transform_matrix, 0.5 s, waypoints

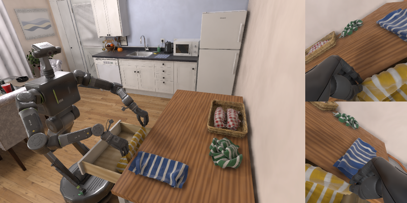R 639 -132 917, 17 15 -97, 98 2 17, 0, tips 16 39 125, 22 51 126, 4 48 126, -13 47 121, -27 49 109. L 632 146 918, 18 -14 -97, -98 -2 -18, 0, tips 14 -37 125, 21 -51 126, 4 -49 125, -13 -46 122, -28 -49 109. Base. Camera 1124 -756 1674, -36 80 -48, 92 38 -6
right matrix: -0.048 0.984 0.169 0.639 0.989 0.024 0.145 -0.132 0.139 0.174 -0.975 0.917; gripper: 0.000; thumb: 0.016 0.039 0.125; index: 0.022 0.051 0.126; middle: 0.004 0.048 0.126; ring: -0.013 0.047 0.121; little: -0.027 0.049 0.109
left matrix: -0.005 -0.984 0.181 0.632 -0.991 -0.020 -0.135 0.146 0.137 -0.180 -0.974 0.918; gripper: 0.000; thumb: 0.014 -0.037 0.125; index: 0.021 -0.051 0.126; middle: 0.004 -0.049 0.125; ring: -0.013 -0.046 0.122; little: -0.028 -0.049 0.109
base: 0.000 0.000 0.000

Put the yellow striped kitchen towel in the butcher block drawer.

right matrix: -0.120 0.989 0.081 0.544 0.987 0.110 0.119 -0.139 0.109 0.094 -0.990 0.805; thumb: 0.017 0.060 0.118; index: 0.020 0.041 0.122; middle: 0.005 0.042 0.123; ring: -0.013 0.048 0.122; little: -0.027 0.050 0.109
left matrix: 0.097 -0.990 0.106 0.513 -0.990 -0.107 -0.091 0.138 0.101 -0.097 -0.990 0.805; thumb: 0.017 -0.057 0.117; index: 0.020 -0.041 0.122; middle: 0.005 -0.045 0.124; little: -0.028 -0.050 0.109
